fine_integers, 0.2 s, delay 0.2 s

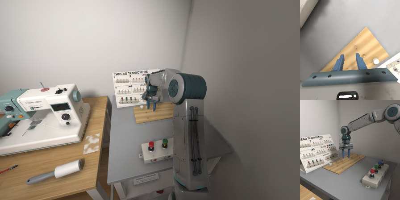R 628 -39 114, 0 1 -100, 65 76 0, 37. Base. Camera 9 129 633, 79 -20 -57, -25 -97 0
62759,-3894,11376,-10882,-29400,-84,3658,0,0,0

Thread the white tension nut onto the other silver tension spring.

71289,-1436,9106,737,-31452,-58,3658,18,1,-1
